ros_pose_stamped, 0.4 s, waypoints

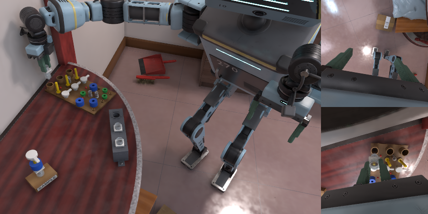R 554 -644 139, 0 -1 -100, -89 -46 1, 23. L 380 206 297, 0 0 -100, 0 -100 0, 110. Base. Camera 961 229 805, -59 -40 -70, -63 77 9
right_pose: {position: {x: 0.5544, y: -0.6443, z: 0.1391}, orientation: {x: 0.855, y: -0.518, z: 0.001, w: 0.005}}
right_gripper: {position: 0.0228}
left_pose: {position: {x: 0.3801, y: 0.2059, z: 0.2972}, orientation: {x: -1.000, y: 0.000, z: 0.000, w: 0.000}}
left_gripper: {position: 0.1100}
base: {forward: 0.0000, left: 0.0000, turn_left: 0.000}

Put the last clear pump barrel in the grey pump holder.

right_pose: {position: {x: 0.5382, y: -0.5512, z: 0.1613}, orientation: {x: 0.899, y: -0.437, z: 0.001, w: 0.003}}
right_gripper: {position: 0.0201}
left_pose: {position: {x: 0.3799, y: 0.2058, z: 0.2972}, orientation: {x: -1.000, y: 0.000, z: 0.000, w: 0.000}}
base: {forward: 0.0000, left: -0.0001, turn_left: 0.000}
